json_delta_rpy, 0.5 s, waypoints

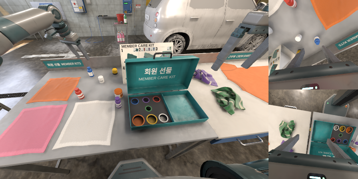R 410 -439 1161, 0 0 -100, 0 100 0, 128. L 813 289 1051, 23 -15 -96, 49 87 -2, 80. Base. Head -7 45. Camera 136 -10 1349, 70 -8 -71, -12 -99 0

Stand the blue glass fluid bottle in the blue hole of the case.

{"right": {"position": {"x": -0.4, "y": -0.6, "z": 0.0}}, "left": {"position": {"x": 25.0, "y": 7.0, "z": -12.0}, "rotation": {"roll": 0.0, "pitch": -2.5, "yaw": -6.2}}, "base": {"forward": -0.1, "left": -0.2, "turn_left": 0.0}}
